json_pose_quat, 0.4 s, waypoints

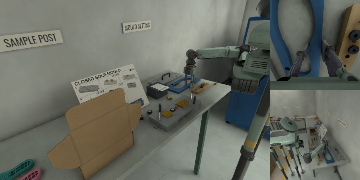R 617 -101 19, 0 1 -100, -100 -5 0, 36. Base. Camera 26 880 531, 73 -53 -44, -62 -78 -9
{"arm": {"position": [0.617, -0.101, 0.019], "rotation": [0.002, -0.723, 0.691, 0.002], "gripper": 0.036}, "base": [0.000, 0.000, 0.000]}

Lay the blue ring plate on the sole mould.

{"arm": {"position": [0.616, -0.102, 0.059], "rotation": [0.022, -0.738, 0.675, -0.021], "gripper": 0.024}}
